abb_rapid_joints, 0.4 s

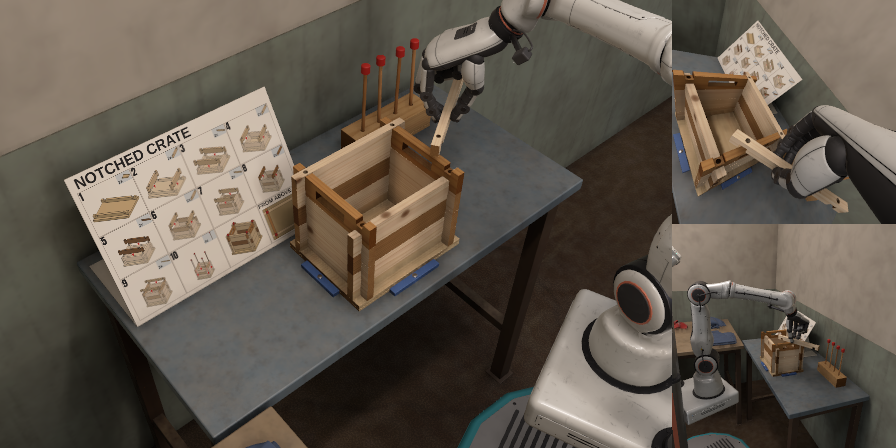R joints 33 -8 107 12 67 -76, 522 -167 1057, 0 -1 -100, 97 23 0, 10, tips 21 50 176, 33 81 178, 9 81 177, -14 61 79, -31 59 72. Torso joints 401. Base. Camera 133 920 1925, 35 -60 -72, -87 -50 0
MoveAbsJ [32.6,-8.0,107.3,12.2,66.9,-76.0], vmax, fine, tool0;
g_MoveTo 10.1;
Set_thumb [21.5,49.8,176.0];
Set_index [32.9,81.3,177.8];
Set_middle [8.8,81.1,177.4];
Set_ring [-14.3,60.9,79.3];
Set_little [-30.9,59.3,72.2];
Set_torso [400.6];
Set_base [0.0,0.0,0.0];

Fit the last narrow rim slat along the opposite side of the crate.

MoveAbsJ [14.4,-18.9,114.8,-4.7,56.1,-32.1], vmax, fine, tool0;
g_MoveTo 0.0;
Set_thumb [24.3,75.5,166.6];
Set_index [30.6,68.2,172.9];
Set_middle [8.1,69.7,172.2];
Set_ring [-14.5,61.3,78.6];
Set_little [-30.2,58.9,72.8];
Set_base [0.1,0.0,0.0];
